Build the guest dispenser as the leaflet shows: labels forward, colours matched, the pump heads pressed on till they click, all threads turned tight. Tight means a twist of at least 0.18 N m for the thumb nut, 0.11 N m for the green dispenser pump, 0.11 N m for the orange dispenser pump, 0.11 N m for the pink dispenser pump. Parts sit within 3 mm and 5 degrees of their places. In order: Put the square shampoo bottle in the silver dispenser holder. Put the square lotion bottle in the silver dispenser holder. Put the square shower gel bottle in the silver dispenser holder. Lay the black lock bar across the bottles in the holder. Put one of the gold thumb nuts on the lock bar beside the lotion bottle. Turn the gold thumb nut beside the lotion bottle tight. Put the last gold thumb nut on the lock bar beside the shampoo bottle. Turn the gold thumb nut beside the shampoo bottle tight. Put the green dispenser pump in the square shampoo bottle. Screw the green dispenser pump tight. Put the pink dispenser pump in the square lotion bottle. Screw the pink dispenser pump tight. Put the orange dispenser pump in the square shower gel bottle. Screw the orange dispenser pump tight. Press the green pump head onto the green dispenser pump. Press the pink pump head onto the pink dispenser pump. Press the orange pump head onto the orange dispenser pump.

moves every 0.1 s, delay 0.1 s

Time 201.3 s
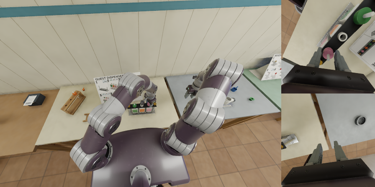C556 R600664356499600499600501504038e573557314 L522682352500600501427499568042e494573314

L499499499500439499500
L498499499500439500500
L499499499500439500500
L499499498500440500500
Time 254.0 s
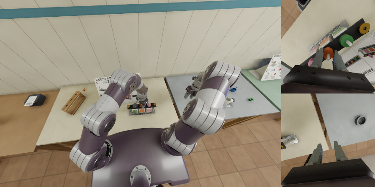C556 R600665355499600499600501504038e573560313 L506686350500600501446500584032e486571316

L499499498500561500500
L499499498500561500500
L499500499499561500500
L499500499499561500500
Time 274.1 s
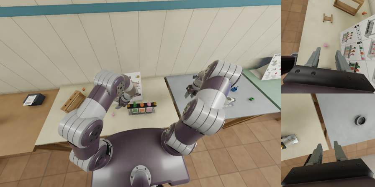C556 R600663356499600499600501504038e573558313 L452670343442581491483499599049e473567312

Re500502501 L480523497502463495500e477517531
L480531497503463495500e475523531
L480538498503463495500e471530528
L481543499504464496500e469535524
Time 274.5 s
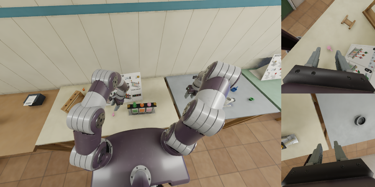C556 R600664355499600499600501504038e573559312 L444684342460585466434499575049e462577324

L482544499505466497500
L485538499504472498500
L488528500504479498500
L493515500503489499500
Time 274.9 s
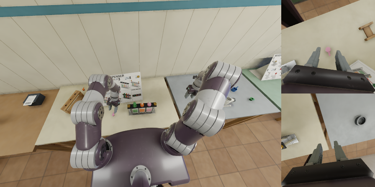C556 R600663355499600499600501504038e573559312 L438700342480588457409499540049e451590330

hold
L500499499501500500500
L500499499
L499501499
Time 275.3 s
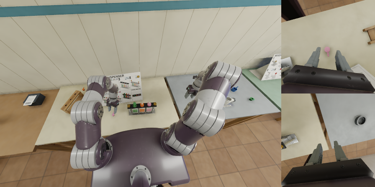C556 R600663355499600499600501504038e573559312 L437701342482589457407499537049e450591331

L498509496
L498518493
L498522492
L497521492
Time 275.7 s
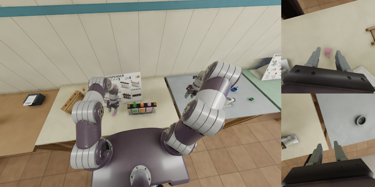C556 R600663355499600499600501504038e573559312 L437708340482589457407499538049e449596331

L497517493
L498512495
L499506497
hold
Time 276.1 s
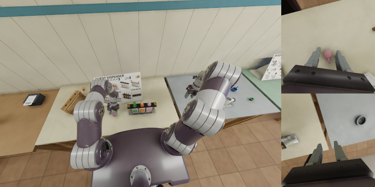C556 R600663355499600499600501504038e573559312 L436714338482589457407499538049e449601332

hold
hold
L499500499500500500460
L499500499500500500460
L499499499500500499463
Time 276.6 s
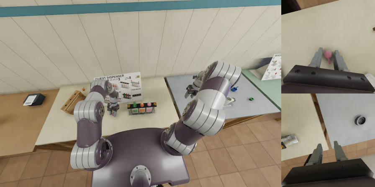C556 R600663355499600499600501504038e573559312 L436714338482589457407499538022e449601332

hold
L500495499500500500500
L500489499
L500484499
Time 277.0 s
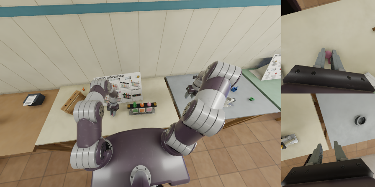C556 R600663355499600499600501504038e573559312 L436712338482589457407499538022e449599332

L499482499
L499485499
hold
hold
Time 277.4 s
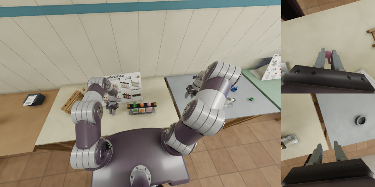C556 R600663355499600499600501504038e573559312 L436706338482589458407499538022e449594331

hold
hold
L505488502500508500500
L511475506500516500500
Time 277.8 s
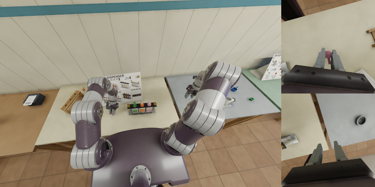C556 R600663355499600499600501504038e573559312 L437705339480589458409499542022e450593330

L517463509500524500500
L520457512500529500500
L522453514500531500500
L523452514499532500500
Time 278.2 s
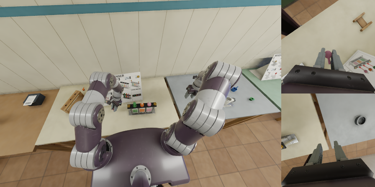C556 R600663355499600499600501504038e573559312 L445687344465589470433499574022e461578325

L525453515499534500500
L528457516499536500500
L531468515500538500500
L533479515500539500500
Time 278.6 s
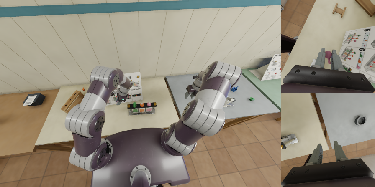C556 R600663356499600499600501504038e573559312 L456671350455589488472499596022e469567317

L535490513500539500500
L537496512500539500500
L539499509500540500500
L541499507501540499500
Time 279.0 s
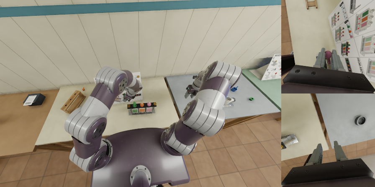C556 R600663356499600499600501504038e573559312 L474667357456588518537500593022e479562308

L542500504501540499500
L543500501500540499500
L544499499500540499500
L545499496500540499500
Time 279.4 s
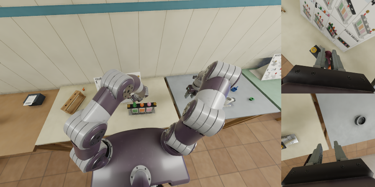C556 R600663356499600499600501504038e573559313 L492667358473588540582499557022e485560302

L546499494500540499500
L546500492500539499500
L545500491500539499500
L543500491500537499500
